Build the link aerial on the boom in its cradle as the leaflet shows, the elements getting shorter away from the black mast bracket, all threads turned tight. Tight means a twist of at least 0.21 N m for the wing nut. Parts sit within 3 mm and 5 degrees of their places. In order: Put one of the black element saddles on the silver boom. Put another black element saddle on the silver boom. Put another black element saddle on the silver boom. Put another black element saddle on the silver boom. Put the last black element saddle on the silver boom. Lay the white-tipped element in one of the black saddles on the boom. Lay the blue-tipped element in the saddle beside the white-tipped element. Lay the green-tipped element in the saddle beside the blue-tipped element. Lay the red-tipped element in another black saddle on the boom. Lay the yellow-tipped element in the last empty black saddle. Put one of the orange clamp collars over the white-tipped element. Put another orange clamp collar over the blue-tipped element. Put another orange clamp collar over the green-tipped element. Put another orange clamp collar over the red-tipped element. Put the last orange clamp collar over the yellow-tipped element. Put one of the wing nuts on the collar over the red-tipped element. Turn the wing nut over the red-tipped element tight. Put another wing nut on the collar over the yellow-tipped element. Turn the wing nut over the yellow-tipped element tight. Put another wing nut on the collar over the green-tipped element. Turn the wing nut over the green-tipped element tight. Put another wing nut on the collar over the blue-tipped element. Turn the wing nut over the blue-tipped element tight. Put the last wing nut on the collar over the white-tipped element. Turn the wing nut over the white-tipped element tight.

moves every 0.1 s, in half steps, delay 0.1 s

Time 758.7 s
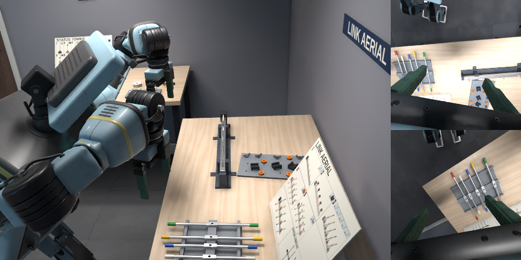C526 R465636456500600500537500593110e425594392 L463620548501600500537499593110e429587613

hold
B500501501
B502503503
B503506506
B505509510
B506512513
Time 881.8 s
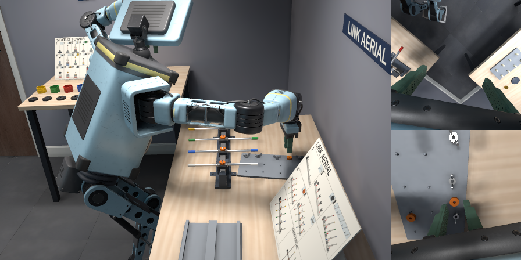C526 R582701593499600500498500600030e534632535 L436620720500600501456499590110e364587738

hold
R499500502
hold
hold
hold
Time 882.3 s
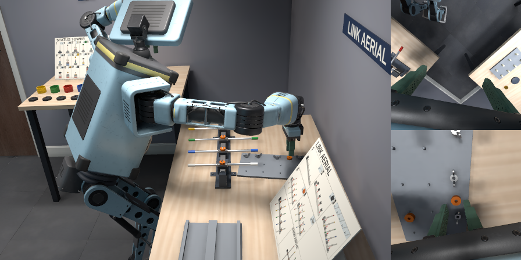C526 R582702593500600500498500600030e534632535 L436620720500600501456499590110e364587738

hold
R498500499
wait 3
R499518502e501500503
R497536501
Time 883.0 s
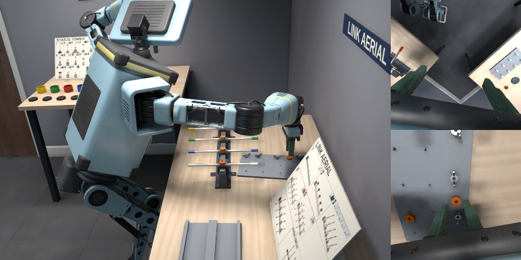C526 R582702593500600500498500600030e534632535 L436620720500600501456499590110e365587738

R500536500
R500526500
hold
R500504500
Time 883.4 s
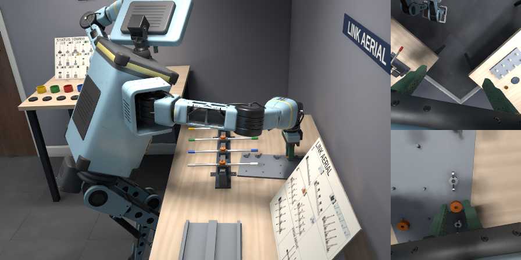C526 R581709593500600500498500600030e534634536 L436620720500600501456499590110e365587738

R500500500500500500470
hold
hold
hold
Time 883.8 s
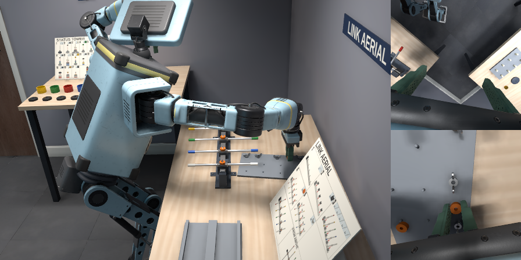C526 R581709593500600500498500600020e534634536 L436620720500600501456499590110e365587738

hold
hold
R489472521
R476442548
R461434577500502500500e511468533
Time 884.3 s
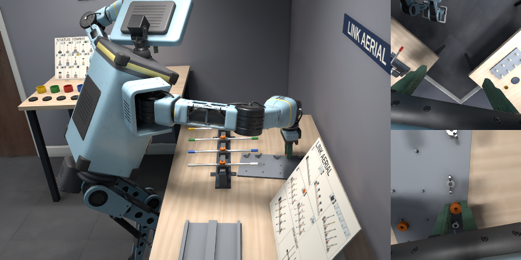C526 R579703598500600500498500600020e534632537 L436620720500600501456499590110e365587738

R452442592500504500500e512470545
R448448599500504500500e513476559
R447450601500504500500e511476567
R443452601
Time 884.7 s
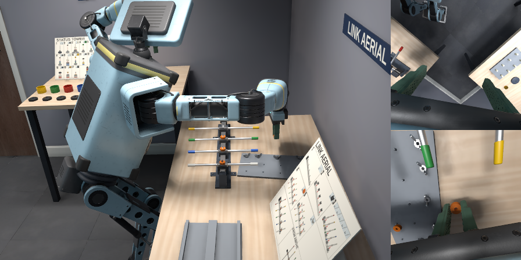C526 R568691619501600500501500600020e537626549 L436620720500600501456499590110e365587738

R438454598500502500500
R427466592499504502500
R415476586e498484563
R404490576502504501500e496486557
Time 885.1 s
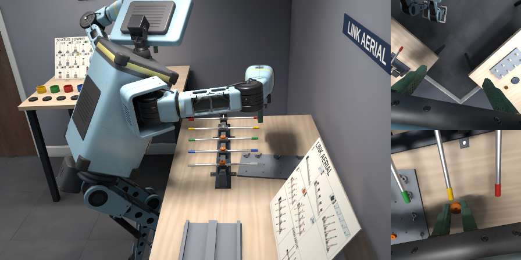C526 R552683639500600499503501600020e538622564 L436620720500600501456499590110e365587738

R398496570e494490558
R395500568500504500500
R397500565
R408502557500502500500
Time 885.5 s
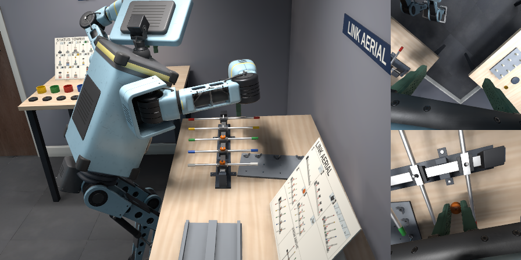C526 R530683654501600499506501600020e536621578 L436620720500600501456499590110e365587738

R427500547502502501500
R458500527
R486500508
hold
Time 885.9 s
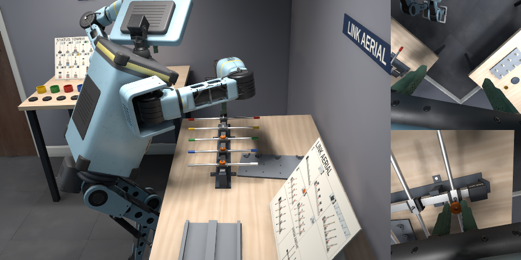C526 R520683661500600500507500600020e534621585 L436620720500600501456499590110e365587738

hold
hold
hold
R494510499
R489516499
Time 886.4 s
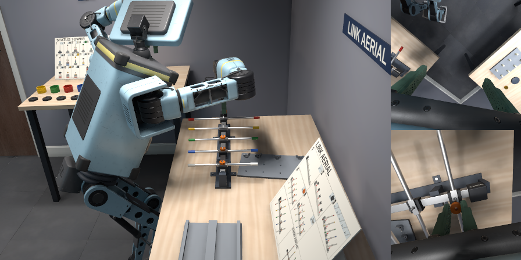C526 R520683661500600500507500600020e534622585 L436620720500600501456499590110e365587738

R491514500
R498508499e499496506
R500508500
R500506500
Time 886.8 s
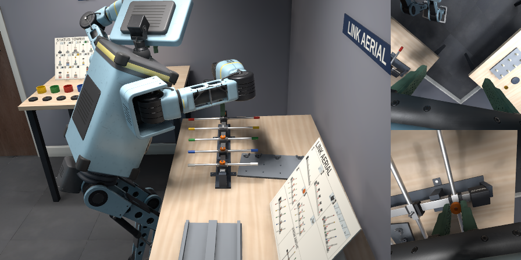C526 R518686660500600500507500600020e534622586 L436620720500600501456499590110e365587738

R500508500
R500512500
R500508500
hold
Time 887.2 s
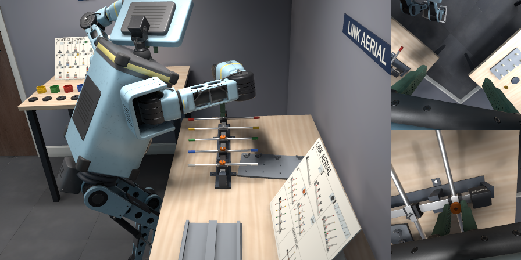C526 R518688661500600500507500600020e534623586 L436620720500600501456499590110e365587738

hold
R500506500
R500512500
R500512500
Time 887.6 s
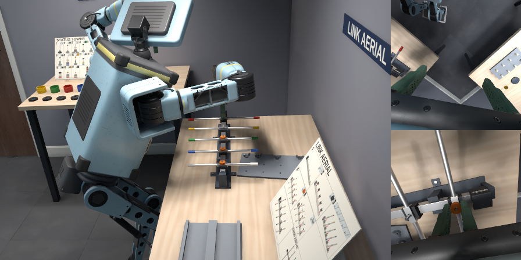C526 R518689661500600500507500600020e534624586 L436620720500600501456499590110e365587738

R500508500
R500506500
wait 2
R500506500500500500510
hold
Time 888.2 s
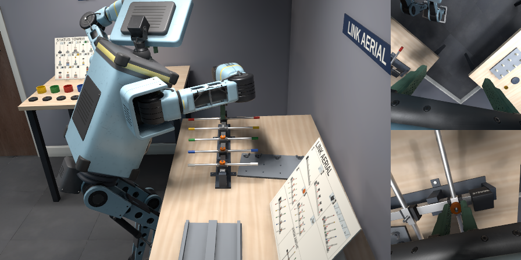C526 R518690661500600500507500600020e534624586 L436620720500600501456499590110e365587738

hold
hold
R501474498
R502430496
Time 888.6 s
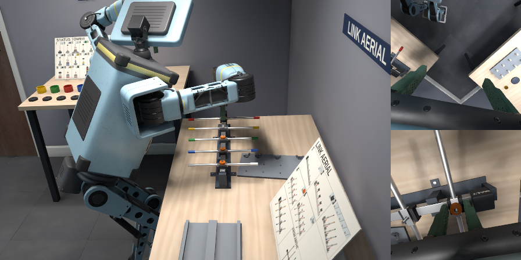C526 R518690660500600500507500600030e534624586 L436620720500600501456499590110e365587738

R518416476
R544444440e514466432
R565482410499500502500e518486403
R574510397e516508395
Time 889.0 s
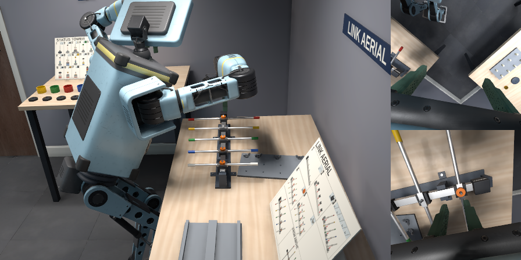C526 R525676652501600501507499600030e536617572 L436620720500600501456500590110e365587738

R576526393e510520394
R575528395e502518396
R573528394e493512399
R576528393
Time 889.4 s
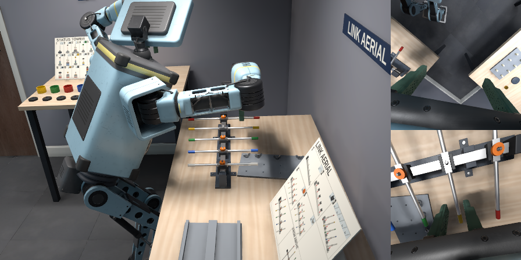C526 R541681628500600500507500600030e537621549 L436620720500600501456500590110e365587738

R576528393
R575530395
R575526395
R575526395e477508437
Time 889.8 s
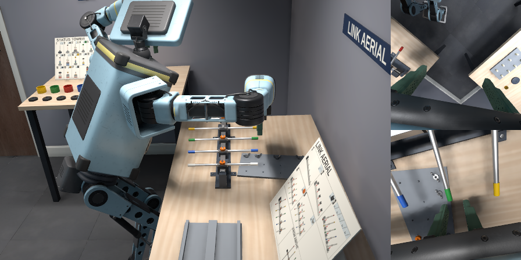C526 R557687605500600500507500600030e532625531 L436620720500600501456500590110e365587738

R575528395e478508447
R575528395e479510455
R576528393e480508462
R577528396
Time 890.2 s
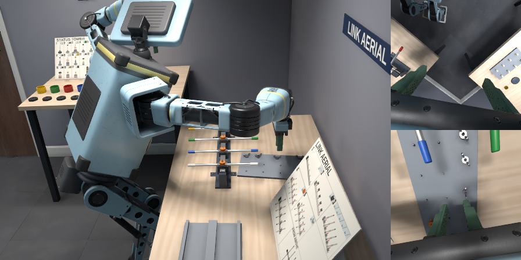C526 R574693582500600500507500600030e528627521 L436620720500600501456499590110e365587738

R566536408
R549548431
R529540459499500497500
R513520484
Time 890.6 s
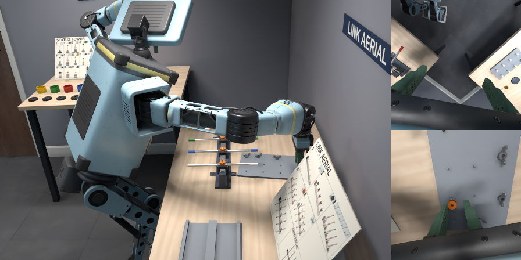C526 R586702564499600500507500600030e527631519 L436620720500600501456499590110e365587738

hold
hold
hold
hold
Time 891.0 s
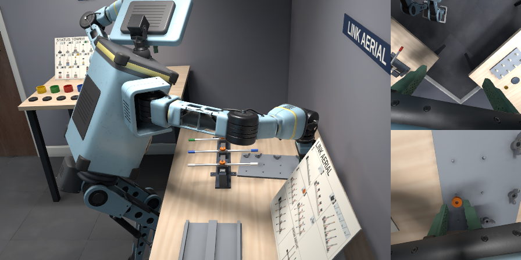C526 R587703563500600500507500600030e527631519 L436620720500600501456499590110e365587738

R498514504
R498528504
R501528503
R500520500
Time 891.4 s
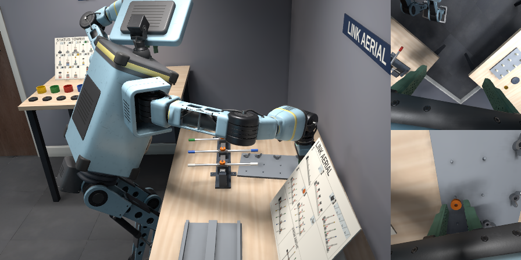C526 R587707563500600500507500600030e527633520 L436620720500600501456499590110e365587738

R500510500
hold
hold
R500502500500502500470
